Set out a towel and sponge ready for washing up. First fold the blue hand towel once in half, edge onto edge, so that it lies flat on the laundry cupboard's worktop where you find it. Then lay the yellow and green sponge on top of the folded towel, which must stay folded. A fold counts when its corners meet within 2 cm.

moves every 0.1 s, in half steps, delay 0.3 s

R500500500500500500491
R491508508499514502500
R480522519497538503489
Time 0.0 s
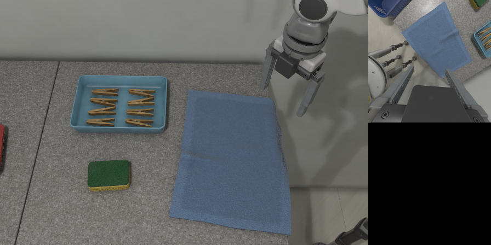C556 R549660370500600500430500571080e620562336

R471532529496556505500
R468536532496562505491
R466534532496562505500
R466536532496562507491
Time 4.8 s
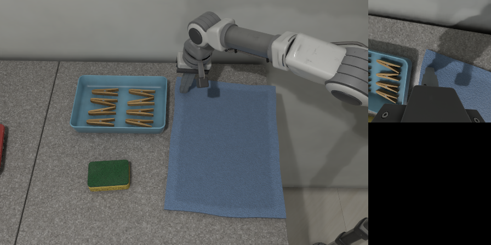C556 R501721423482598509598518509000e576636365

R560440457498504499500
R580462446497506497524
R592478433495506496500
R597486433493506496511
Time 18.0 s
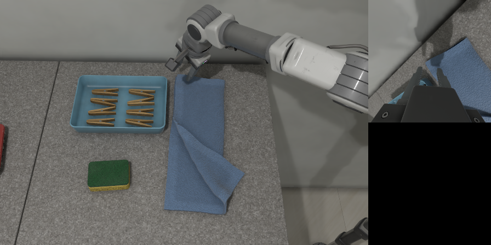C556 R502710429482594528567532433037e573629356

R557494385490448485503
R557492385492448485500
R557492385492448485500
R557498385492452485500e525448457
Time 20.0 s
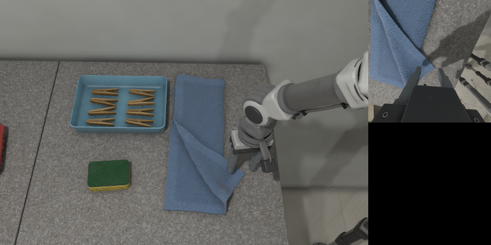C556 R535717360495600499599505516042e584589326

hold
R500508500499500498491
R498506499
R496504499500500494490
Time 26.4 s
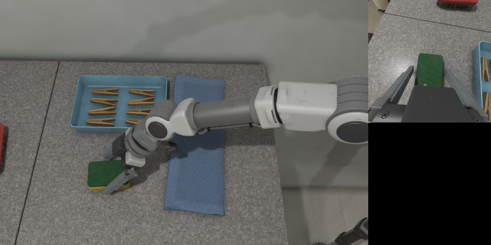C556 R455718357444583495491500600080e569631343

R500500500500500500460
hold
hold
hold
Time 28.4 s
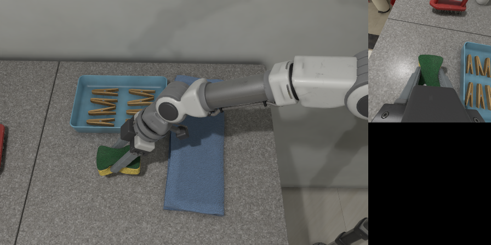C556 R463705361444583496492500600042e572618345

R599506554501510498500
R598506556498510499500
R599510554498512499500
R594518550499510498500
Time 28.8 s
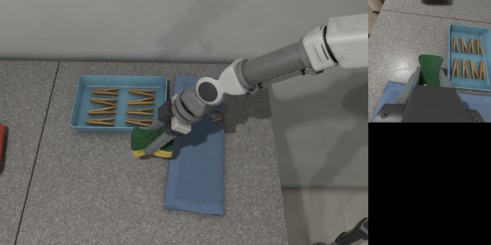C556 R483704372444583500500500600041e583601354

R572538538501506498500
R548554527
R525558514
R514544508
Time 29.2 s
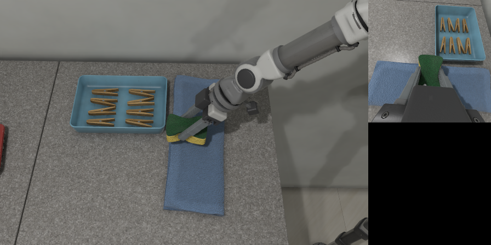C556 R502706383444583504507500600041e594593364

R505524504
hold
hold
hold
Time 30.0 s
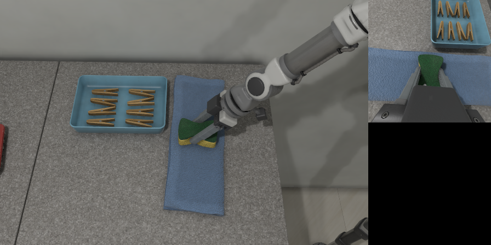C556 R507717386444583504507500600042e597598373

R504472501
R511448499
R518424497
R521410494
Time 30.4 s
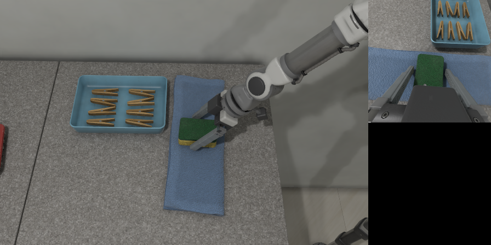C556 R508716386444583504507500600080e597598374

R519404491
R517404491
R515414490
R513428491
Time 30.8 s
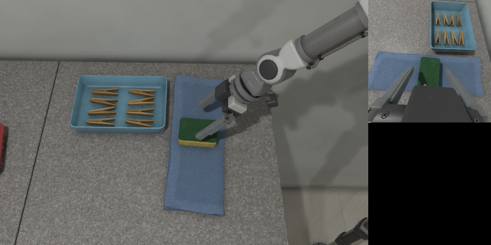C556 R511700385444583504508500600080e603587369

R508460494
hold
hold
R498500499
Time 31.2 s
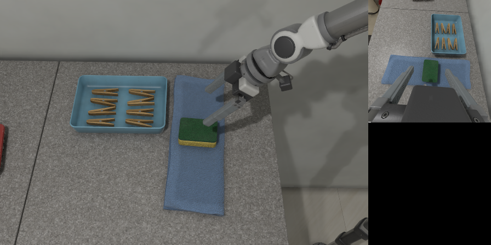C556 R514684383444583504508500600080e611576361

hold
hold
hold
hold
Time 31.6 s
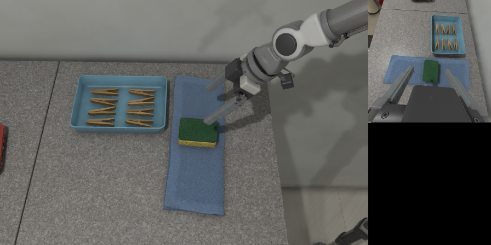C556 R514683383444583504507500600080e611575360

hold
hold
hold
hold
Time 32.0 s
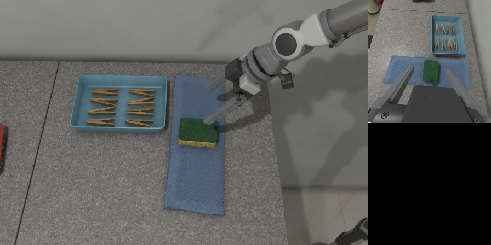C556 R514683383444583504507500600080e611575360

hold
hold
hold
hold
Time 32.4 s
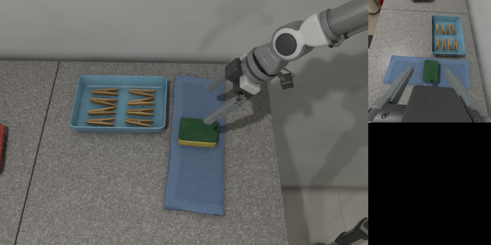C556 R514683383444583504507500600080e611575360

hold
hold
hold
hold
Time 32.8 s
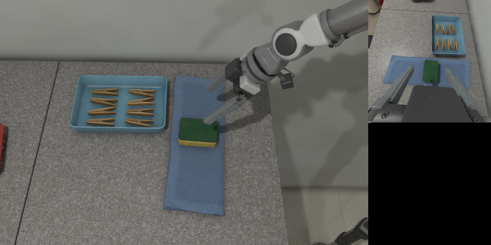C556 R514683383444583504507500600080e611575360

done
